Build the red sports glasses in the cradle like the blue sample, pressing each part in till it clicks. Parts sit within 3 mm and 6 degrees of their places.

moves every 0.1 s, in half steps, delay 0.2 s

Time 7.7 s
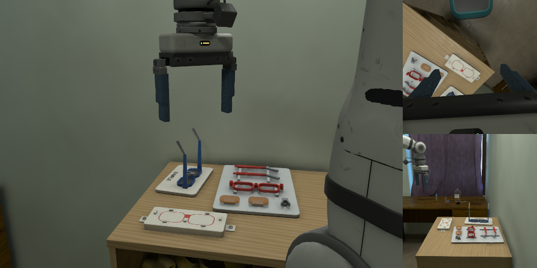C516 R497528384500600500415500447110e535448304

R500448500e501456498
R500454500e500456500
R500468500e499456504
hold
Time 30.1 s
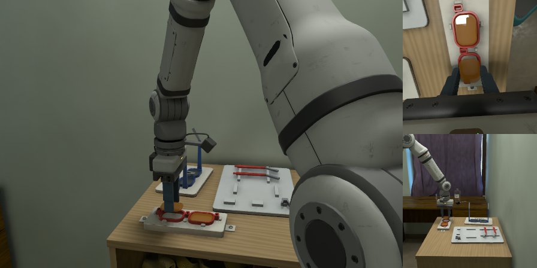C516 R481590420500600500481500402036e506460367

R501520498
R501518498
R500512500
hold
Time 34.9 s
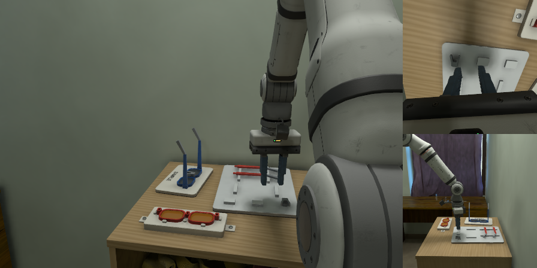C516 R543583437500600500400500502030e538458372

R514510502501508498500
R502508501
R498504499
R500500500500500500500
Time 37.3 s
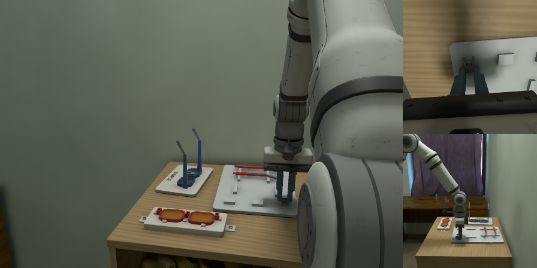C516 R549595439500600500401500515014e543466380

R500478500
R494462498
R483452495
R450464485500502500500
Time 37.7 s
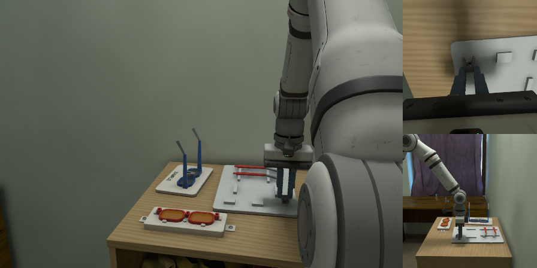C516 R549592439500600500401500515014e543465378

R417482477
R390494471500502500500
R376498469
R369500464499502502500
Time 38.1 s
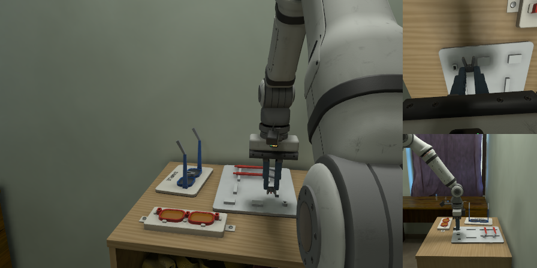C516 R537586435500600500401500516014e537460373

R369500464
R371500465499502502500
R374500468
R395504473500502500500
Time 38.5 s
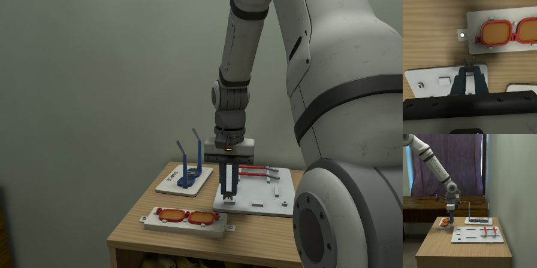C516 R510586428500600500401500517014e524457370

R425506479
R459512490
R485516495499500502500
R498512499
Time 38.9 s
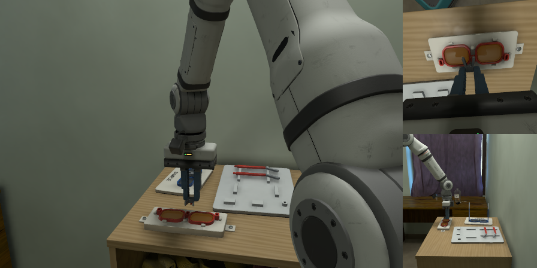C516 R491587423501600500402501518014e512457367

R500504500
hold
hold
R500502500
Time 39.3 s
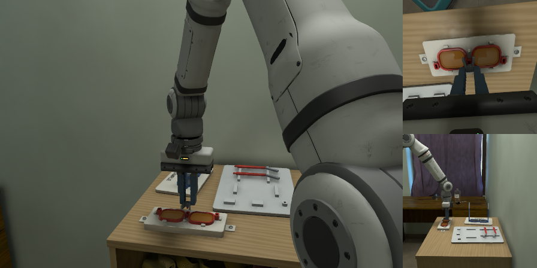C516 R490589422500600500402500518014e511459368

R500506500502502501500
R500512500
R500516500
R500520500
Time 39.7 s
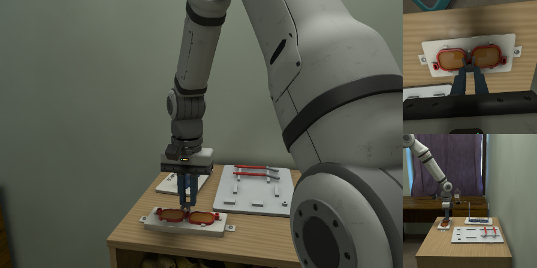C516 R490590422500600501402500519014e511459368

R501522498
R501520498
R501520498
R500524500
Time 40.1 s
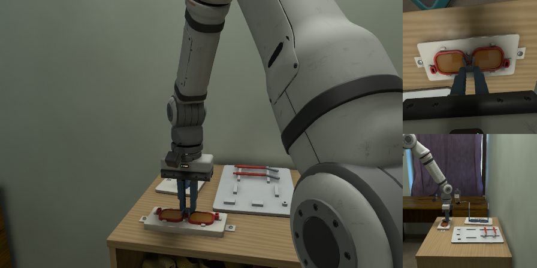C516 R490593422500600501402499519014e510461370

R500526500
hold
hold
R500518500
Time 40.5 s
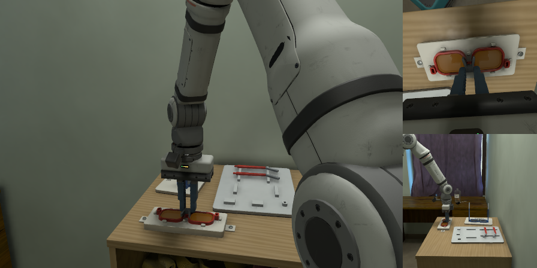C516 R490593422499600501402499519014e510461371

R500510500
R500502500
R500496500
R500494500
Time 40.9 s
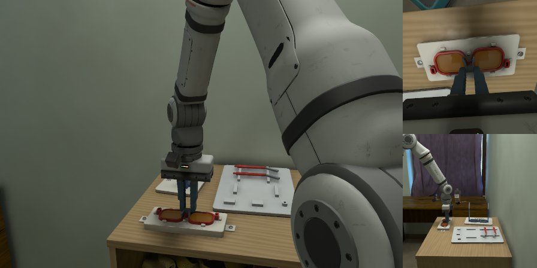C516 R490593422500600501402500519014e510461371

hold
hold
hold
R500502500
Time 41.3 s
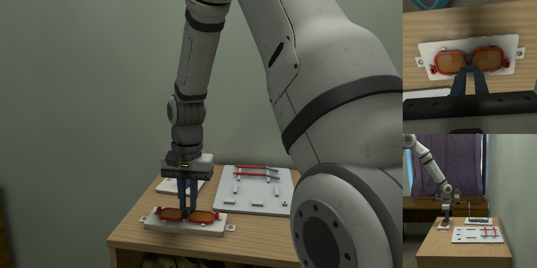C516 R490593422500600501402500519014e510461370

R500504500500500500510
R500504500
hold
hold
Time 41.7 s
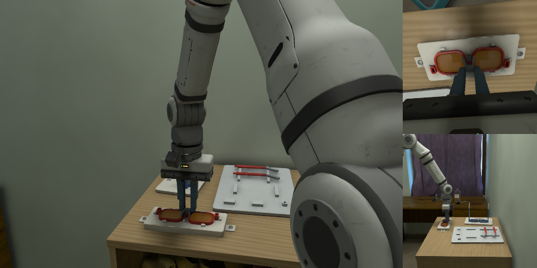C516 R490593423500600501402500519020e510461370

hold
hold
R500490500
R502478501500500500506
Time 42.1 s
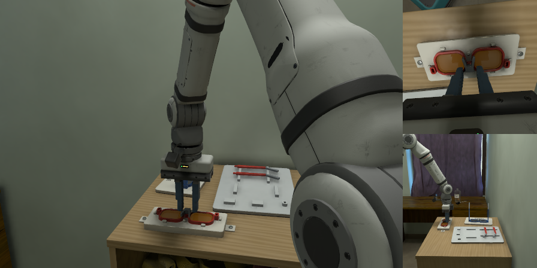C516 R490593423500600501402500519024e510461371

R508466507498504499500
R518462516496514501500
R540472539491534503500
R565486561486552506500
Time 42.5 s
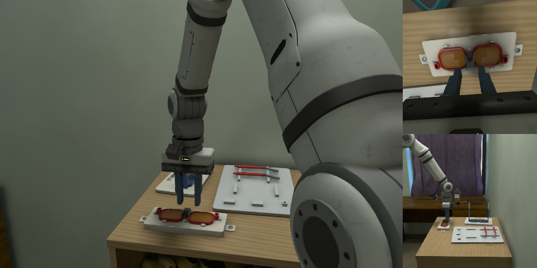C516 R491588423500600500402500521030e511459369

R584496582481566509500
R590498590479574513500
R591498594483578516500
R591498594485578516500
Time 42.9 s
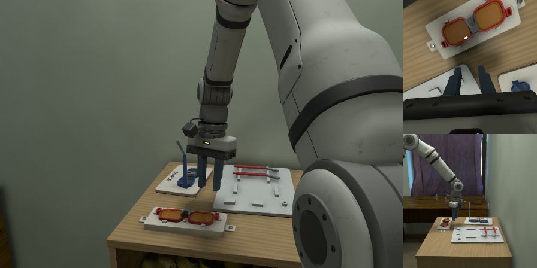C516 R504585437493599490418500557030e520463375

R590496596488576519500
R589496598491576522500
R589496600495576524500
R586496597497572522500
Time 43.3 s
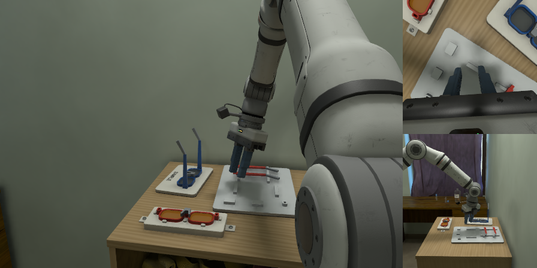C516 R523584457473596488461500592030e535474387

R573498583499560518500
R554500562502546513500
R529506536502528507500
R511510514
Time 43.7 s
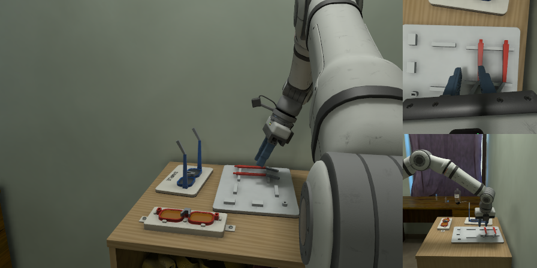C516 R539584476457590502507501600030e550487393

R501510502502502501500
hold
hold
hold
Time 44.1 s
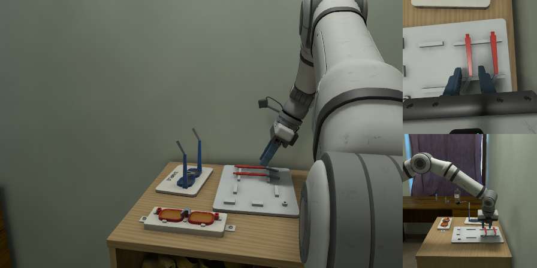C516 R542585479455589507516500599030e553490395

R494508500
R485518502
R472536502
R465546504
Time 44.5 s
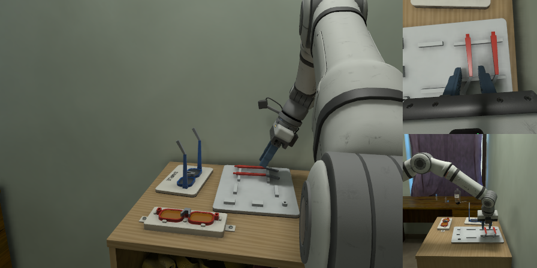C516 R541586479455589507516500599030e552490395

R472542504
R482528505500502500500
hold
R496502499
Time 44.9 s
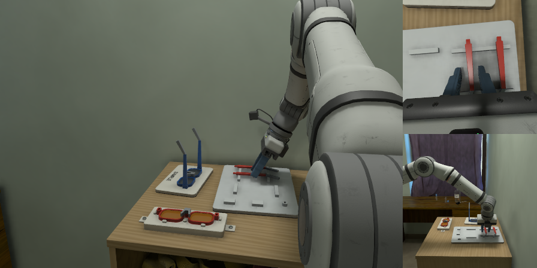C516 R535595480455589507516500599030e550494397

hold
R500500500500500500470
hold
hold
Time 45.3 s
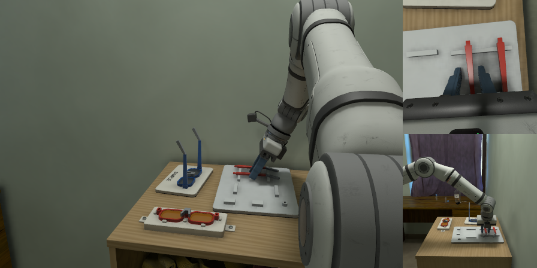C516 R535595480455589508516500599030e549495398

hold
hold
hold
hold
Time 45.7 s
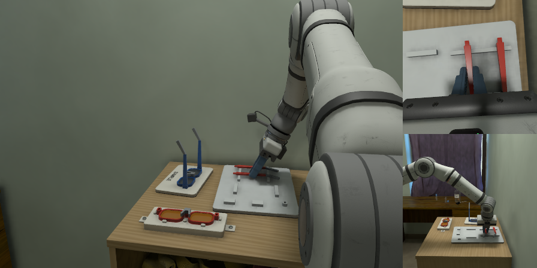C516 R535596480455589508516500599010e549495398

hold
hold
hold
R500490500
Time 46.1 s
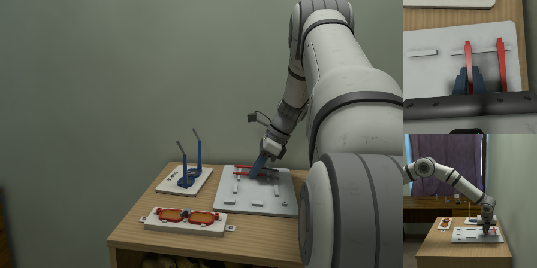C516 R535596480455589508516500599009e549495398

R499480498501500498500
R495460488498500491500
R490444472498500480500
R477444445493500460500
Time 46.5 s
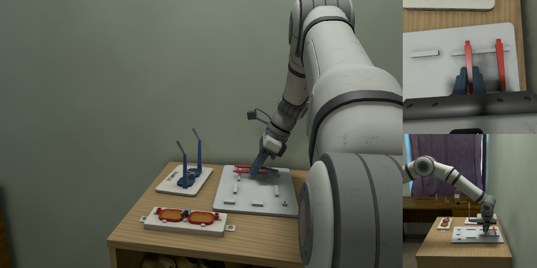C516 R534593480456590508516500599009e549494397

R465454416488500442500
R455464399486500429500
R453470392484500422500
R454472388484500420500
